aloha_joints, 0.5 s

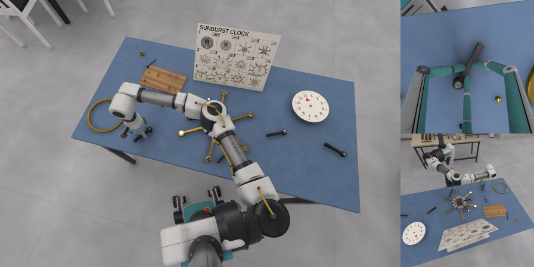R joints 93 -6 -85 61 -97 92 -140, 552 206 833, 0 0 -100, 90 44 0, 18, tips 0 -11 197, 16 7 199, -15 8 200. Torso joints 256. Base. Camera 141 -14 1753, 35 -8 -93, -22 -98 0
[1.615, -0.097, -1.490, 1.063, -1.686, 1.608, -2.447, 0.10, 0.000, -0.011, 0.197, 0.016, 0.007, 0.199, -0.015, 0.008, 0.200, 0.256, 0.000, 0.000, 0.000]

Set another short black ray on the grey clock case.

[1.648, -0.023, -1.456, 1.173, -1.659, 1.647, -2.197, 0.02, 0.000, -0.004, 0.195, 0.014, 0.000, 0.197, -0.013, 0.001, 0.198, 0.256, 0.000, 0.000, 0.000]
